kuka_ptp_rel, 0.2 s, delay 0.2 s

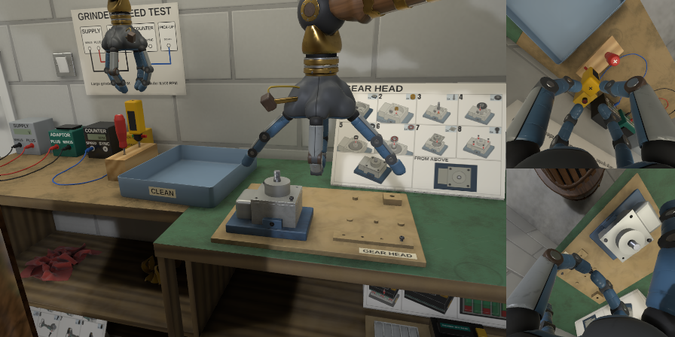R joints 52 70 -114 119 60 -80 65, 515 -167 1012, 0 0 -100, 99 16 0, 7, tips 0 -13 163, 141 0 161, 0 13 162, -142 0 161. L joints 55 76 -88 70 76 -86 24, 776 513 1131, 0 0 -100, -99 -16 0, 52, tips 0 36 179, 36 0 179, 0 -35 178, -35 0 179. Torso joints 581. Base. Camera -123 -333 1251, 85 41 -33, 42 -91 -4

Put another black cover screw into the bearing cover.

R: PTP_REL {A1 -4.04, A2 0.09, A3 0.20, A4 -0.28, A5 0.19, A6 -0.28, A7 -4.39}
R: GRIP(5.9)
L: GRIP(52.1)
